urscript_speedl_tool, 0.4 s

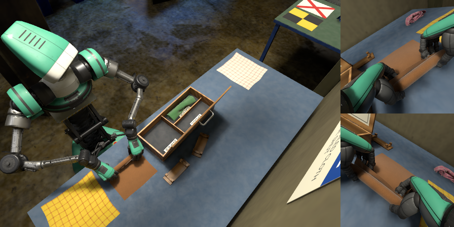R -300 1230 437, 9 97 22, 81 5 -58, 23, tips 17 23 125, 22 63 127, 4 58 126, -12 51 122, -27 53 109. L -203 1231 532, -22 97 -8, -57 -6 82, 24, tips 16 -22 125, 20 -63 126, 4 -60 126, -13 -54 122, -27 -55 109. Base. Camera 2069, 2 82 57, 100 -2 0

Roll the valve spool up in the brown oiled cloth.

speedl(in_tool([-0.001, 0.009, -0.012, 0.36, 0.08, 0.09]), a=5) # right
rq_move(234) # right
set_thumb([0.000, 0.000, 0.000]) # right
set_index([0.000, 0.000, 0.000]) # right
set_middle([0.000, -0.003, -0.001]) # right
set_ring([0.000, 0.000, 0.000]) # right
set_little([0.000, 0.000, 0.000]) # right
speedl(in_tool([0.000, -0.007, -0.011, -0.35, 0.06, -0.08]), a=5) # left
rq_move(231) # left
set_thumb([-0.001, 0.002, 0.005]) # left
set_index([0.000, 0.000, 0.003]) # left
set_middle([0.000, -0.001, 0.000]) # left
set_ring([0.000, 0.000, 0.000]) # left
set_little([0.000, 0.000, 0.000]) # left
set_base([0.000, 0.000, 0.000])
